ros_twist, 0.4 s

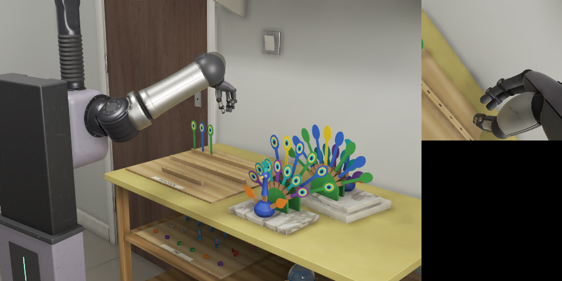R 598 -148 233, 3 -9 -100, 99 -14 4, 14, tips 13 26 104, 20 53 106, 6 53 105, -9 34 55. Base. Camera -975 -1233 660, 78 57 -27, 59 -81 -1

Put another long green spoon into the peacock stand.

twist: {linear: {x: 0.119, y: 0.170, z: -0.087}, angular: {x: 0.11, y: 0.01, z: -0.06}}
gripper: {position: 0.015}
thumb: {thumb_x: 0.000, thumb_y: 0.000, thumb_z: 0.000}
index: {index_x: 0.000, index_y: 0.000, index_z: 0.000}
middle: {middle_x: 0.000, middle_y: 0.000, middle_z: 0.000}
ring: {ring_x: 0.000, ring_y: 0.000, ring_z: 0.000}
cmd_vel: {linear: {x: 0.000, y: 0.000}, angular: {z: 0.000}}
